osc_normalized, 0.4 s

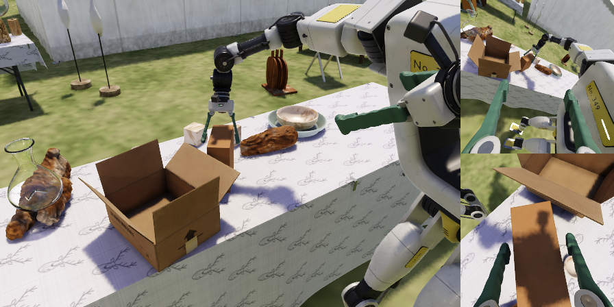R 411 -661 193, 20 46 -87, 92 -40 0, 124. L 360 71 638, -6 -88 -46, -92 -13 36, 124. Camera 750 484 856, -27 -81 -52, -95 32 -1

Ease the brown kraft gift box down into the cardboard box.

[0.011, 0.025, -0.095, 0.000, 0.000, 0.000, -1.00, 0.000, 0.000, 0.000, 0.000, 0.000, 0.000, -1.00]
